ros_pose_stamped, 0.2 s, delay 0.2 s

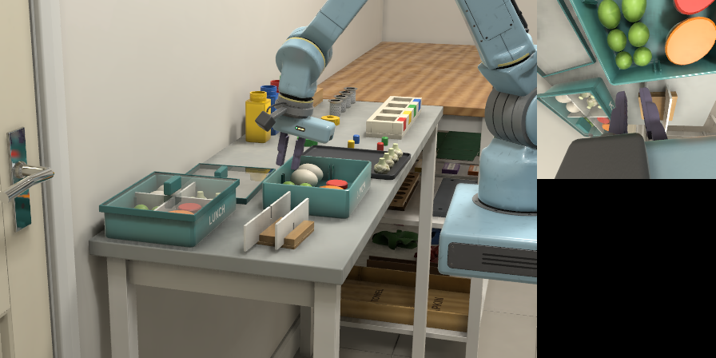R 474 165 102, 18 0 -98, -98 7 -18, 17. Base. Camera 54 1686 516, 27 -92 -28, -96 -28 0
pose: {position: {x: 0.4739, y: 0.1649, z: 0.1020}, orientation: {x: -0.681, y: 0.727, z: -0.061, w: 0.067}}
gripper: {position: 0.0172}
base: {forward: 0.0000, left: 0.0000, turn_left: 0.000}

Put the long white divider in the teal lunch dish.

pose: {position: {x: 0.4686, y: 0.2546, z: 0.0981}, orientation: {x: -0.675, y: 0.738, z: -0.007, w: 0.015}}
